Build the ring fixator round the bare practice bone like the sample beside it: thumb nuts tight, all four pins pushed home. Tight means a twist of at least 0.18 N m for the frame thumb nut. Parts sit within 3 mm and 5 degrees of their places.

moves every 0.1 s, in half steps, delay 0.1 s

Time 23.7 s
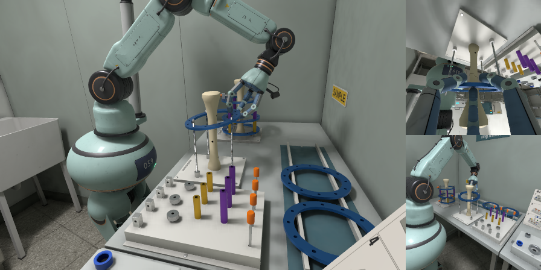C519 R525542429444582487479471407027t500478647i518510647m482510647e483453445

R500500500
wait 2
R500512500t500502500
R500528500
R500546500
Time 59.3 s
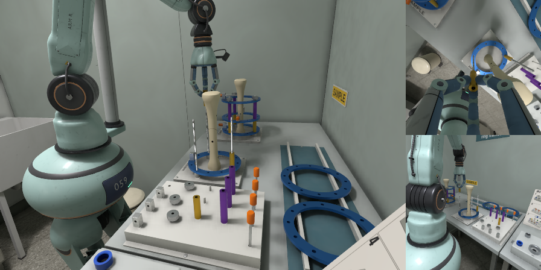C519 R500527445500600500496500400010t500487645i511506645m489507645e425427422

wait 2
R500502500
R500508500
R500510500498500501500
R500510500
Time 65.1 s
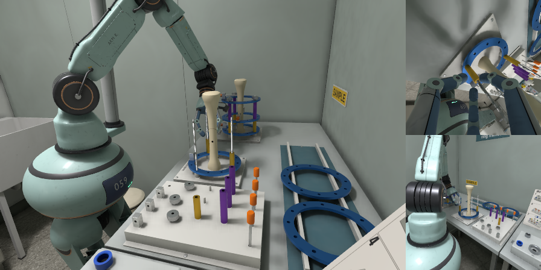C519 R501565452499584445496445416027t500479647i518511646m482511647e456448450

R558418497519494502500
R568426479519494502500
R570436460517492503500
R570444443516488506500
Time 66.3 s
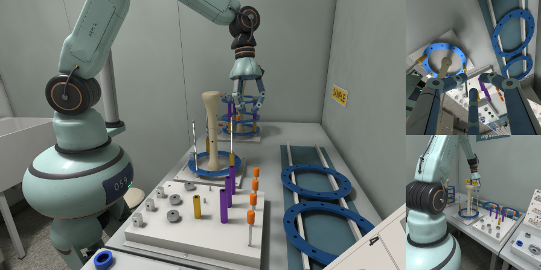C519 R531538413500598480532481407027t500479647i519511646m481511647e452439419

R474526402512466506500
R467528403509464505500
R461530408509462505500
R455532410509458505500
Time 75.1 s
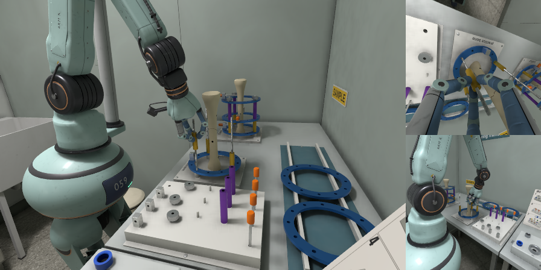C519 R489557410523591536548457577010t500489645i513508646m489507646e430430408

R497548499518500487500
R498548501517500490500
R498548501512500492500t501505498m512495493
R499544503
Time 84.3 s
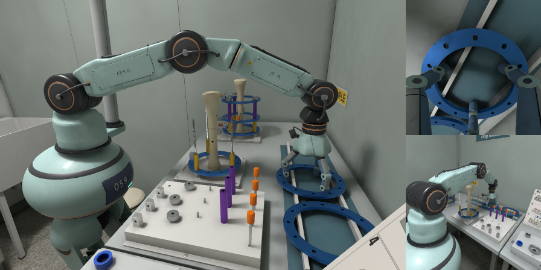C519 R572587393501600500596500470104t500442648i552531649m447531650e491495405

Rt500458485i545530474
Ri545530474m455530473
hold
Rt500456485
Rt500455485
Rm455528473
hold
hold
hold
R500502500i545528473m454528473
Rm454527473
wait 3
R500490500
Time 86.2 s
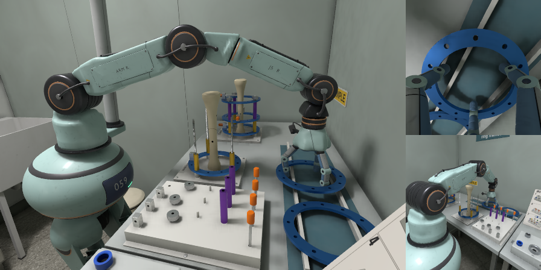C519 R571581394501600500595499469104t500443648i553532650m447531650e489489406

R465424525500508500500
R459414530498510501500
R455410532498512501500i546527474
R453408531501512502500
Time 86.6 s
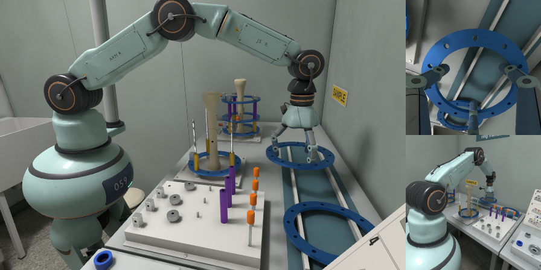C519 R562564401501600499592499462104t500442648i552531650m447531650e481470410

R453408531501512502500
R453410531501514502500
R451408532501514502500
R450410530500514500500
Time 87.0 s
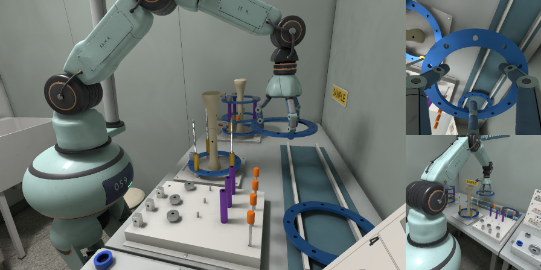C519 R553547406501600500589499454104t500442648i552531650m447531650e472457412

R447412529500514500500
R443414529501514502500
R441418530501514502500i547527473
R432426530501516502500
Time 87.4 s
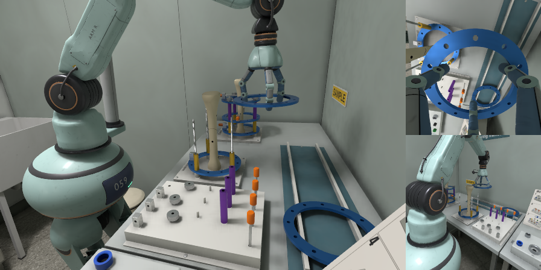C519 R539526414502600500583499444104t500442648i552531650m447531650e454441416

R423436530501516502500
R412458528501516502500i547527474
R405480527501516502500
R406498527499516503500
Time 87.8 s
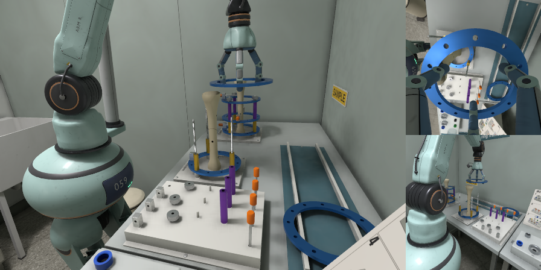C519 R520516420501600500575499434105t500442648i553531650m447531650e436431418

R415506527499516503500m454527473
R435508522501512502500i546526473
R454506515501508502500
R475512507
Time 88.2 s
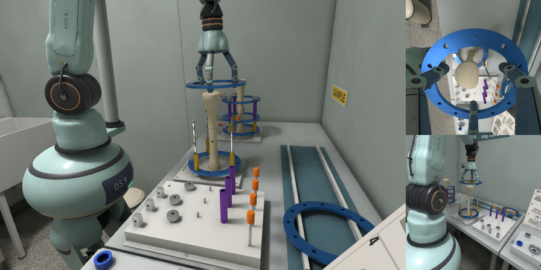C519 R505518424501600500568499427105t500442647i553531651m447531650e423427419

R488520503500502500500
R496542500
R496558500
R495566498
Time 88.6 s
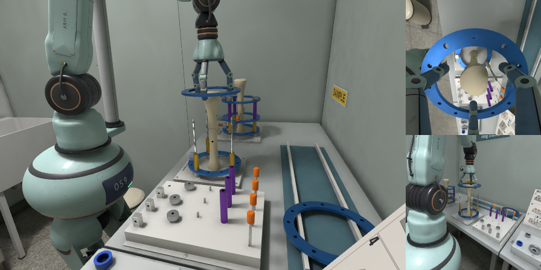C519 R504527425501600500568499426105t500442647i553531651m447531650e425427419

R495562498
R495544498
R496528500
R497512499
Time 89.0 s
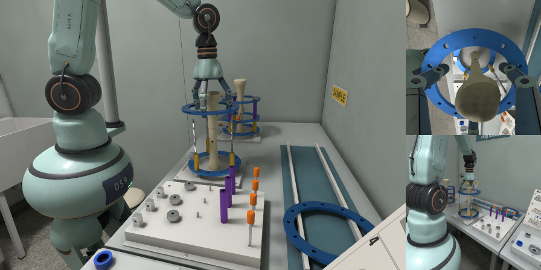C519 R503537425501600500568499426105t500442647i553531651m447531650e429428419

R500502500
hold
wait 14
R500500500i547526473
R498508501
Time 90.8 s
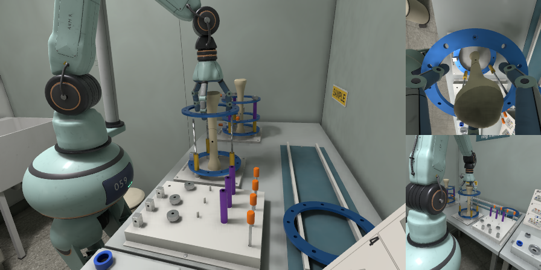C519 R503538425501600500568499427105t500442647i553531651m447531650e429428419

R496514502502498499500
R496512502
R498508501
R501504502i546525472
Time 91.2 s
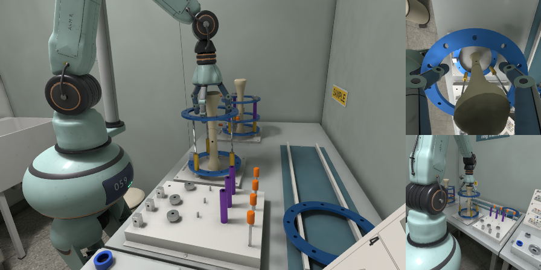C519 R502540425501600501568500427105t500442647i554531651m447531650e430429419

Ri545525472
Ri545525473
Rt500480496i526515488m477515490
Rt500498499i505503496m496503496
Rt500500499i501501496m500500496
Rt500499499m497502498
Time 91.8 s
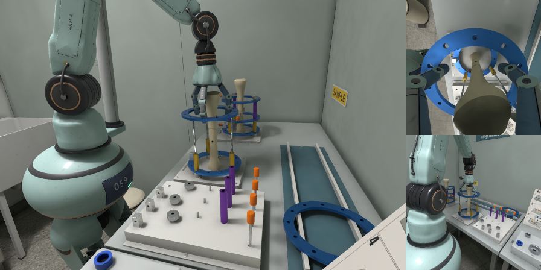C519 R502541425501600500568499427100t500443647i551530648m450529648e430429419

Rt500513499i488493499m513492499
Rt500527496i470483495m530482495
Rt500529495i465480493m535479492
Rt500488501i510505500m490506500
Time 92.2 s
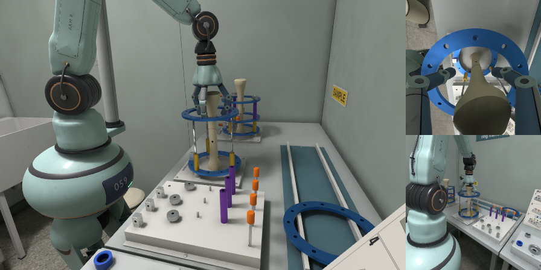C519 R502541425501600501568500427047t500466644i527516644m474515644e430429419

hold
Ri527515501m475515503
Ri511506500
Ri503502500
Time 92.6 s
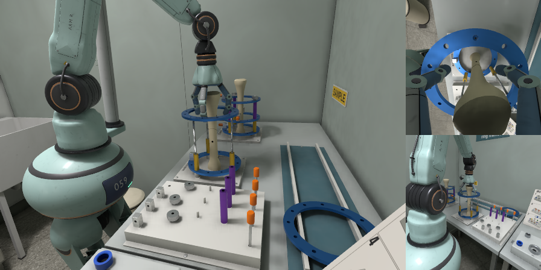C519 R502541425501600501568500427097t500444647i550529646m452528647e430429419

hold
Ri499500500
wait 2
R501486497
R503468496
R505450497
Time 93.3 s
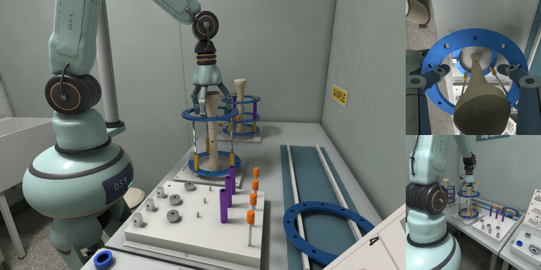C519 R502540425501600501568500427098t500443647i550529647m451528646e430429419

R505438497
R504438500
R505446502500502500500t500506500i495497500m505497500
R505464502499504503500t500512500i490494500m511494500
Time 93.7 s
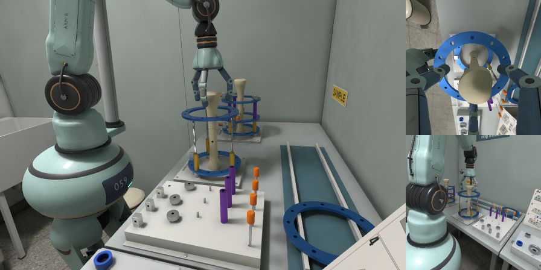C519 R503526424501600501568500427097t500443647i549529647m451528646e424427419

R510482502498508505500i490494500m511494500
R519494502495518513500t500508500i490494500m510494500
R529498504492530519500t500511500i490494500m510494500
R541502507486542527500t500503500i496498500m504498500
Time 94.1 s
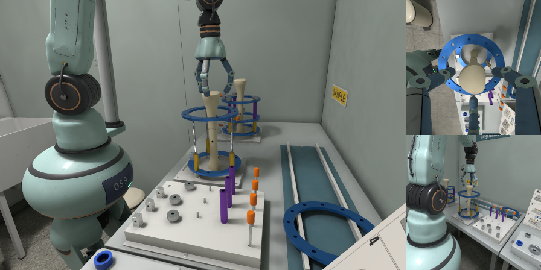C519 R506522425494600498560502420071t500456647i538522647m463522646e431429420

R548504508481548531500t500514496i483490495m517490495
R551508509479548530500t500503499i497498499m503498499
R550512512475548527500t500515496i483490495m516490495
R548518513474546525500t500497502i502501502m497502502
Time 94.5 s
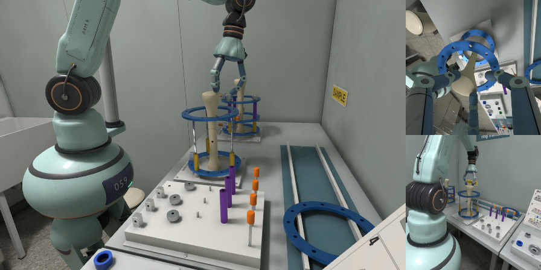C519 R516523427471595490529499404048t500466645i527516645m474515644e454440423

R544526514474540521500t500497501i504502502m495503502
R541534516475536518500t500494502
R535540519475536516500
R528538518477530513500
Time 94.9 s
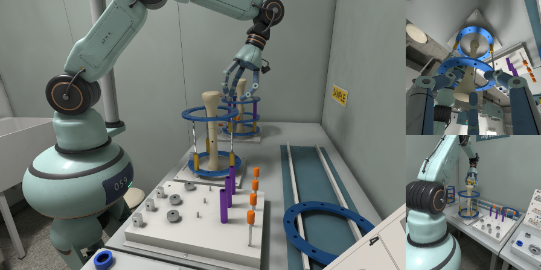C519 R525528430453587485500483402052t500465646i529517646m471517646e472457427

R520534515484520508500
R506528508490512502500
R494522501
R482528495
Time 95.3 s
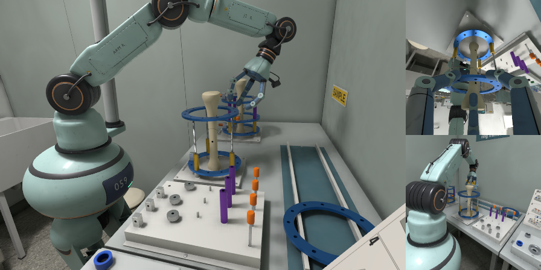C519 R528535432446582483487471405053t500465646i530517646m470517646e478464429

R476536491500500500500
R479532492
R487522495
R492510497
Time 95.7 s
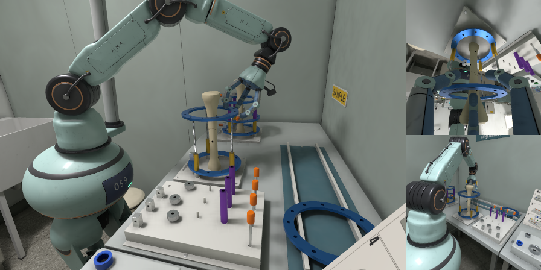C519 R523542431446582482487471405053t500465646i530517646m470517646e476462429

R497502499
hold
hold
hold
R499498494500508500500t500511500i490494500m509494500
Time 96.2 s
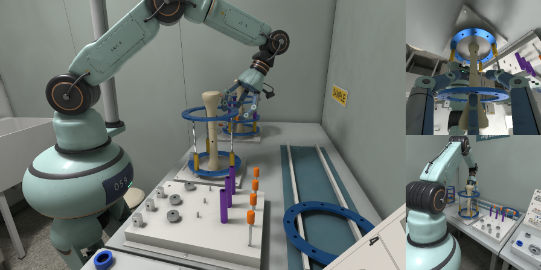C519 R523543431446582483487471405053t500465646i530517646m470517646e476462428

R498498490500514500500
R498498487500514500500t500512500i490494500m510494500
R498496490500512500500t500502499i497498499m503499499
Rt500503499i496498498m504498499
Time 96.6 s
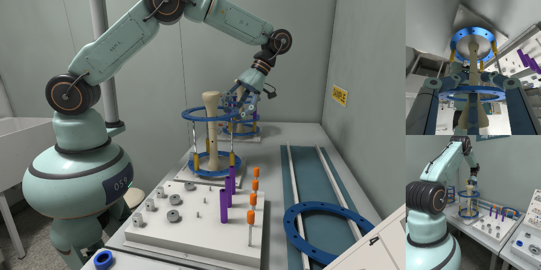C519 R522542429445582488478471407030t500477646i520511646m479512646e476461426

R500500500t500501500i498499500m501500500
R502502499t500503499i496498499m504498499
R504500500t500502500
R507500501t500501501i500500501m501499501
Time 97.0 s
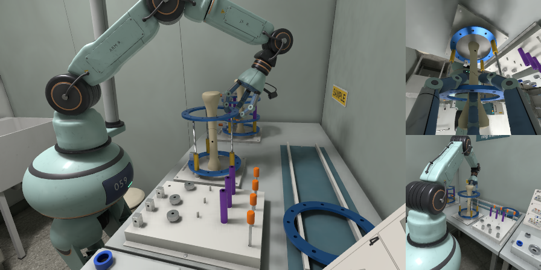C519 R522542428445582488477471407025t500479645i517510646m482511645e476461426

R507500501t500501500i499499500m501499500
R507500501i498499500
R508500503t500500501i501501500m501500500
R508500503t500499501i502501501m500500501
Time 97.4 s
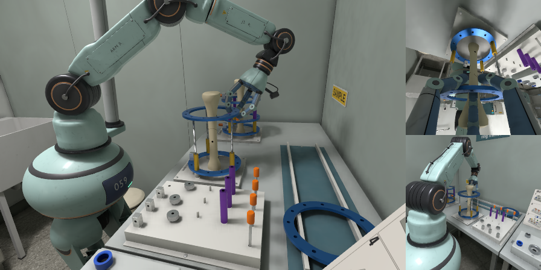C519 R524542429445582488477471407024t500480646i516509646m482510646e477463426

hold
R503500501
Ri500501500
hold
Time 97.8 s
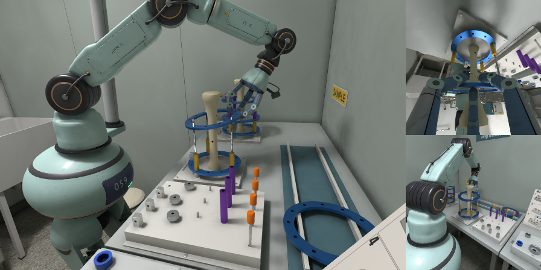C519 R525542429445582488477471407026t500478647i518510647m482511647e478464426

hold
hold
R499514498
R499530498t500501500
R500548500
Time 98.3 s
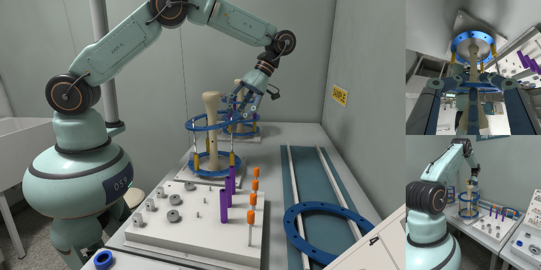C519 R525545429444582488477471407027t500479647i518511647m481511647e478465426

R503562501500502500500
R503572501
R500574500500500500500
R500568500m501500499
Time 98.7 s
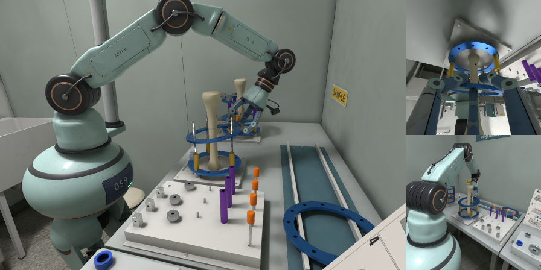C519 R525560429444582489477471407027t500479647i518511647m481511647e482471427

R500562500
R500546500
R500528500
R500512500t500500499
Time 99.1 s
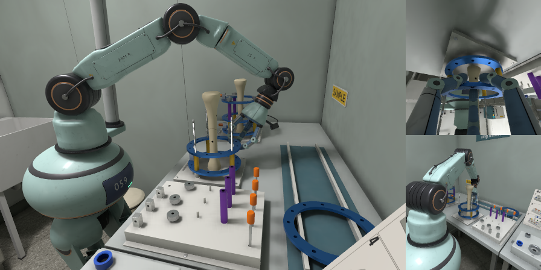C519 R525570429444582489477471407026t500479647i518511647m481511647e485476427

hold
hold
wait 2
Rt500492500i507504500m493503500
hold
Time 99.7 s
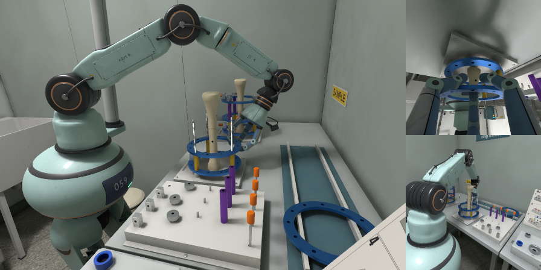C519 R525571429444582489477471407029t500477646i519511647m481511646e485477427

Rm494503500
hold
R504494500
R512484501
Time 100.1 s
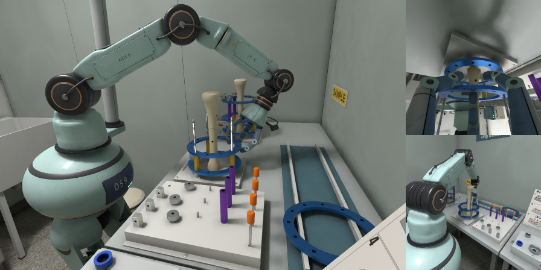C519 R525571429444582489477471407042t500471646i525515647m475514646e485477427

R517474503
R520470504
R519474498500498500500t500504500i496497500m504498500
R515482484502496499500
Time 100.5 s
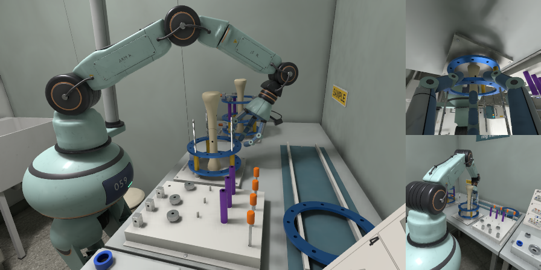C519 R529564429444582488477471407041t500472646i525514647m475514646e486478427

R512486461505492497500m504498500
R512484432509488496500i497498499m503498499
R506478411512486492500t500503499i495498498m504498498
R498476402512484492500t500501500i498499499m502499499
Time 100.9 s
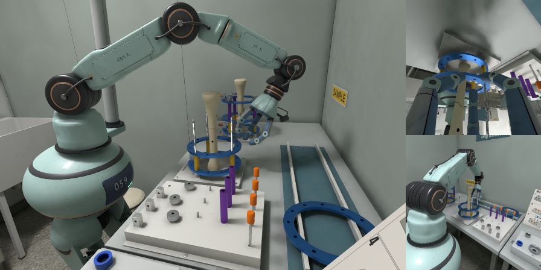C519 R532561416448585489484478404031t500475646i520511646m480511646e484474420

R481476403511482490500t500502499i497498499m503498499
R465480406509482491500t500501500m502499500
R446482415508482489500
R430490427508484489500t500499501i500501501m499501501
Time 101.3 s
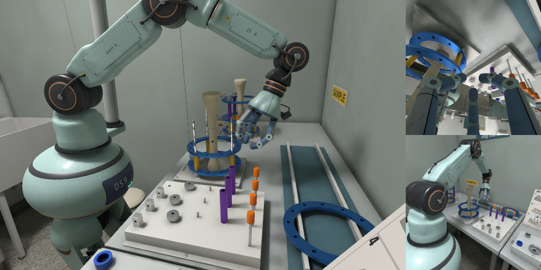C519 R527557398455588490494486401026t500477645i518510645m482510645e479466412

R415498438507484488500i503502501m497502501
R409506452507484488500m497502501
R403512464507486488500
R400518472507486488500
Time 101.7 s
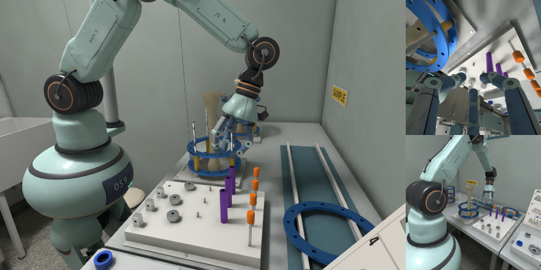C519 R506558384466594491506493400031t500476646i520512646m480512646e460447405

R399524479505486487500
R398528482505488487500
R400532485505488487500
R404538490505488487500
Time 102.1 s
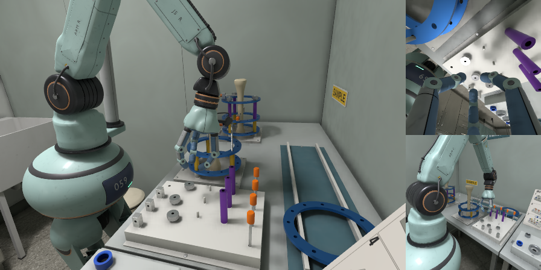C519 R484564380477597492516495401031t500476646i520512646m480512646e446437404

R412538493505490487500
R427534495503492488500
R445526497502496490500
R466518498501498493500
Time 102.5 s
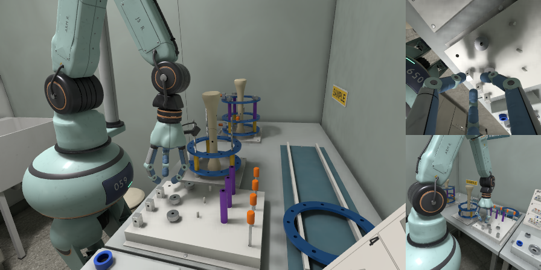C519 R468572378487599493521496402031t500476646i520512646m480512646e439434402

R482510500
R494504501
hold
hold
hold
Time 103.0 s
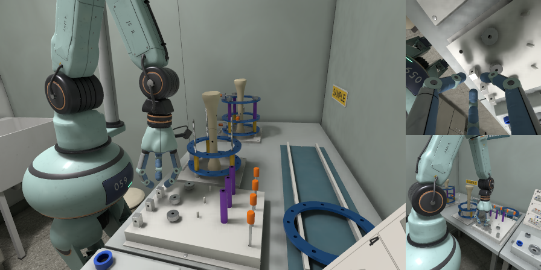C519 R466573378488599493522496402031t500476646i520512646m480512646e438434402

hold
R500516500500498500500
R500530500
R502530499
R500524500
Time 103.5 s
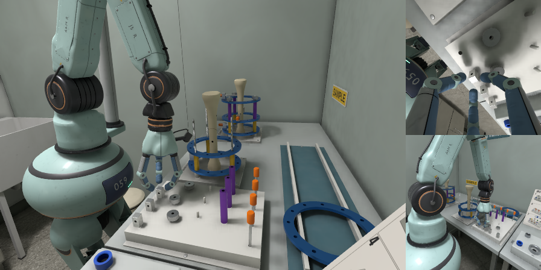C519 R466576378488599493522496403031t500476646i520512646m480512646e441436400

R498514501
hold
hold
Rt500505500i496498500m504497500
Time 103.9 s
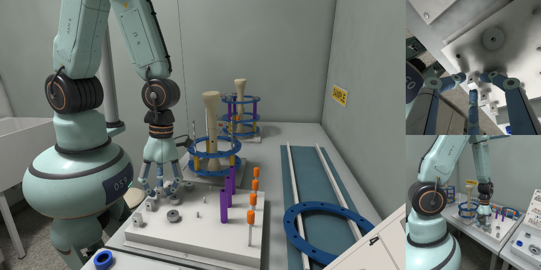C519 R466580378488599493522496403031t500476646i520512646m480512646e444437399

Ri497498500m503498500
Rt500504498i495497498m505497498
Rt500504500i497498500m503498500
Ri497498501m503498501
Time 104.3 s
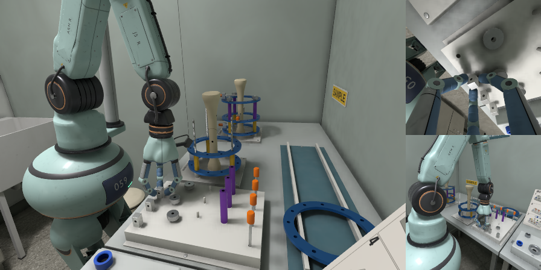C519 R466580378488599493522496403022t500481645i516509645m484509645e444437399

hold
Rt500499500i497498500m504498500
Rt500501500i499499499m502499499
Rt500505498i494497497m507496497
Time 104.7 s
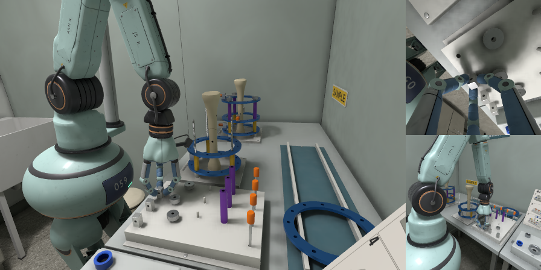C519 R466580378488599493522496403017t500482646i514508646m486509647e444437399

Rt500510496i490494494m510493494
Rt500511495i488493494m512492493
hold
Rt500507497i495497497m507494496
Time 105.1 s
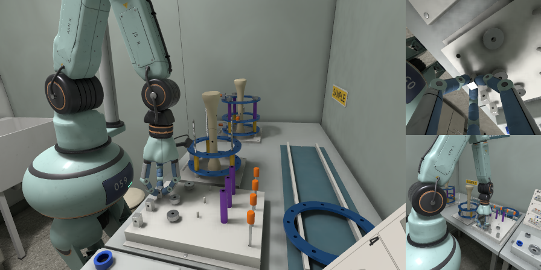C519 R466580378488599493522496403013t500484646i511506645m487508646e444437399

Ri496498498
hold
R500498500
R500486500
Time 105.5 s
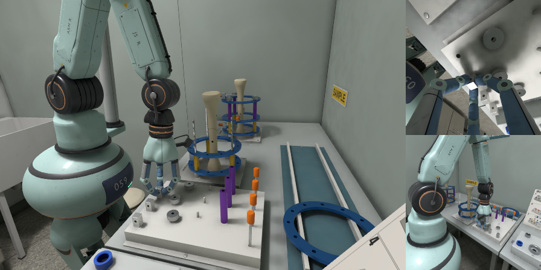C519 R466579378488599493522496403013t500484646i511506645m487508646e444437399

R500470500
R500444504500498500500m506493496
R497420512
R498408529500496500500i495496497m507492495
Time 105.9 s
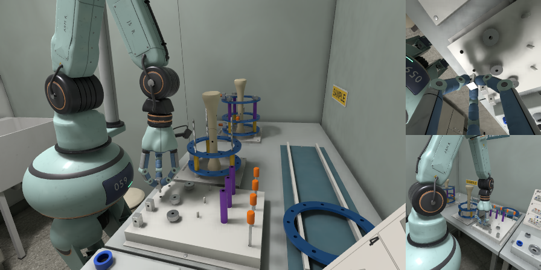C519 R466568380489599493523496403013t500484646i511506645m487508646e434431405

R501408544t500509496i494496496m508491494
R507414557500496500500i493495496m510490494
R516420566t500510495i492495496m510490494
R524428570501496502500i493495496
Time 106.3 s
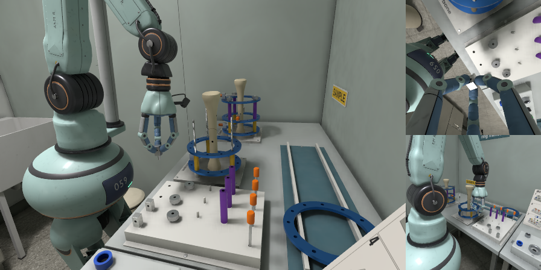C519 R467549391489599492526495404012t500484646i510506644m487508646e416425415

R531430574m510490493
R533434575503496501500
R538436575503496501500
R542442575501496502500
